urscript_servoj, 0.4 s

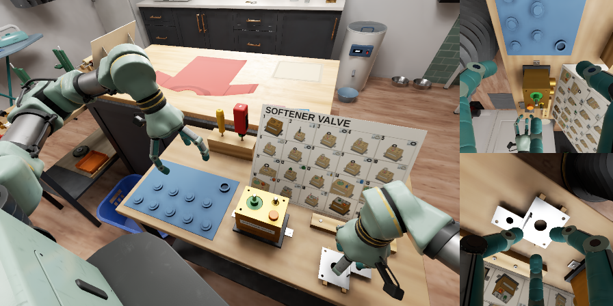R joints 84 41 -99 109 -127 94 113, 464 -189 79, 0 0 -100, -30 95 0, 39, tips 0 -28 146, 24 14 146, -24 13 146. L joints 77 65 -60 130 -117 111 76, 384 246 238, 8 -27 -96, 68 72 -14, 109, tips 0 63 147, 54 -31 147, -54 -31 147. Torso joints 448. Base. Camera 178 -125 651, 49 49 -72, 64 -76 -8
servoj([1.4726, 0.7133, -1.7362, 1.8973, -2.2155, 1.6450, 1.9726]) # right
rq_move(185) # right
set_thumb([0.000, -0.028, 0.146]) # right
set_index([0.024, 0.014, 0.146]) # right
set_middle([-0.024, 0.013, 0.146]) # right
servoj([1.3355, 1.1264, -1.0519, 2.2616, -2.0422, 1.9355, 1.3312]) # left
rq_move(59) # left
set_thumb([0.000, 0.063, 0.147]) # left
set_index([0.054, -0.031, 0.147]) # left
set_middle([-0.054, -0.031, 0.147]) # left
set_torso([0.448])
set_base([0.000, 0.000, 0.0000])

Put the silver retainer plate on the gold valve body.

servoj([1.4754, 0.7390, -1.7619, 1.8832, -2.2020, 1.6096, 1.9612]) # right
set_thumb([0.000, -0.027, 0.146]) # right
set_middle([-0.024, 0.014, 0.146]) # right
servoj([1.3365, 1.1257, -1.0522, 2.2610, -2.0422, 1.9366, 1.3307]) # left
rq_move(58) # left
set_index([0.055, -0.031, 0.147]) # left
set_base([0.000, 0.000, -0.0001])
